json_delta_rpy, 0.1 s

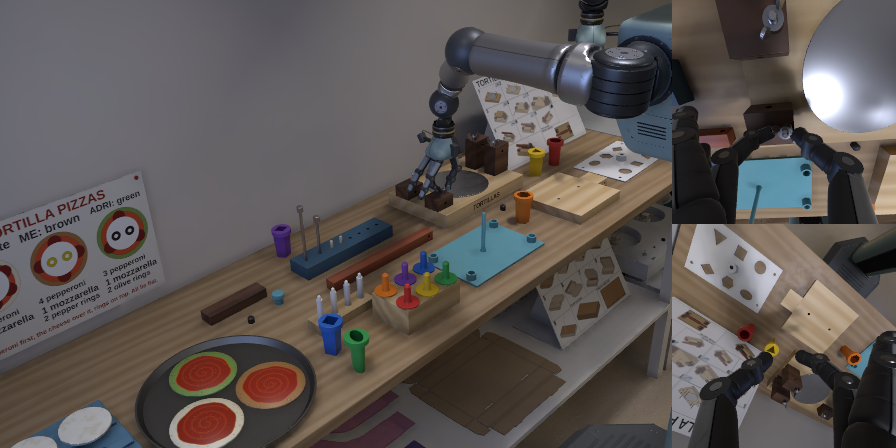R 476 -353 322, 0 0 -100, -64 77 0, 25, tips 0 -22 144, 23 101 131, 0 21 146, -23 98 133. L 634 69 99, 1 2 -100, -17 -98 -2, 18, tips 0 19 145, 23 -95 135, 0 -17 147, -23 -92 138. Base. Camera -544 1423 949, 68 -56 -47, -66 -74 -8

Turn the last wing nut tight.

{"right": {"grip": 0.21}, "left": {"rotation": {"roll": 0.0, "pitch": 0.0, "yaw": -0.5}, "grip": 0.03, "thumb": {"thumb_x": 0.0, "thumb_y": 1.2, "thumb_z": -0.9}, "index": {"index_x": 0.0, "index_y": 1.7, "index_z": 0.4}, "ring": {"ring_x": 0.0, "ring_y": 2.5, "ring_z": 1.6}}}
